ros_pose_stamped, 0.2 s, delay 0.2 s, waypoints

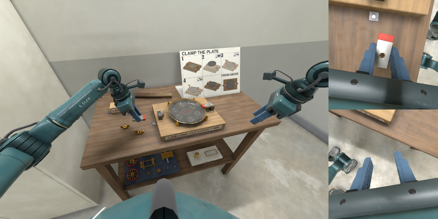R 442 -348 157, 23 24 -94, 76 -65 2, 40. L 511 117 93, 4 -34 -94, -99 -14 1, 25. Base. Head 0 41. Camera 114 0 481, 76 0 -66, 0 -100 0
right_pose: {position: {x: 0.4419, y: -0.3481, z: 0.1567}, orientation: {x: -0.895, y: -0.413, z: -0.155, w: 0.063}}
right_gripper: {position: 0.0399}
left_pose: {position: {x: 0.5106, y: 0.1168, z: 0.0932}, orientation: {x: 0.745, y: -0.644, z: 0.129, w: 0.117}}
left_gripper: {position: 0.0254}
base: {forward: 0.0000, left: 0.0000, turn_left: 0.000}
head: {pan: -0.002, tilt: 0.715}

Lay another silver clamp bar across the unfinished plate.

right_pose: {position: {x: 0.4420, y: -0.3479, z: 0.1565}, orientation: {x: -0.895, y: -0.413, z: -0.156, w: 0.064}}
left_pose: {position: {x: 0.5504, y: 0.0584, z: 0.1163}, orientation: {x: 0.775, y: -0.608, z: 0.137, w: 0.107}}
left_gripper: {position: 0.0001}
